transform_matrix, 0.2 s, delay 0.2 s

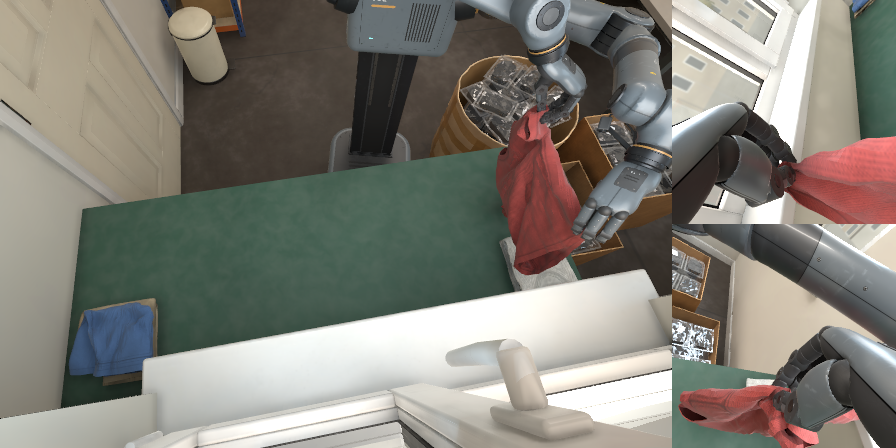R 405 303 384, 12 2 -99, 28 96 5, 0, tips 17 44 121, 24 56 124, 6 54 124, -13 51 121. L 668 359 359, 37 10 -92, -71 67 -21, 0, tips 18 -44 121, 25 -58 124, 6 -56 124, -13 -52 121. Base. Camera 952 -111 974, -38 -2 -93, -8 100 1
right matrix: -0.952 0.284 0.118 0.405 0.288 0.957 0.019 0.303 -0.108 0.052 -0.993 0.384; gripper: 0.000; thumb: 0.017 0.044 0.121; index: 0.024 0.056 0.124; middle: 0.006 0.054 0.124; ring: -0.013 0.051 0.121
left matrix: -0.602 -0.709 0.368 0.668 -0.734 0.673 0.096 0.359 -0.316 -0.212 -0.925 0.359; gripper: 0.000; thumb: 0.018 -0.044 0.121; index: 0.025 -0.058 0.124; middle: 0.006 -0.056 0.124; ring: -0.013 -0.052 0.121
base: 0.000 0.000 0.000

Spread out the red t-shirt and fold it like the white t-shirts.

right matrix: -0.962 0.261 0.085 0.411 0.263 0.965 0.013 0.296 -0.079 0.035 -0.996 0.339; thumb: 0.022 0.071 0.106; index: 0.022 0.037 0.116; middle: 0.006 0.046 0.119
left matrix: -0.621 -0.708 0.335 0.674 -0.728 0.680 0.086 0.354 -0.289 -0.191 -0.938 0.316; thumb: 0.022 -0.071 0.106; index: 0.023 -0.038 0.115; middle: 0.006 -0.047 0.119
